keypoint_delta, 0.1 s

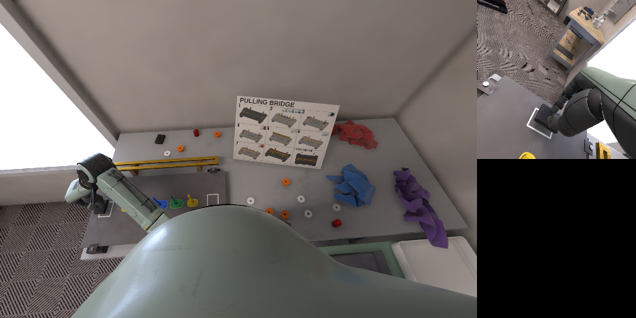R -537 724 256, -1 100 -1, -100 -1 -6, 0, tips 20 42 149, 22 67 150, 8 53 77, -13 51 69. Base. Head -10 58. Camera 822, 0 84 54, 100 0 0

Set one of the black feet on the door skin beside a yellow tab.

R501507501500499498500499498t501506498i501493498m500500501r500500500 B500500500 E501500
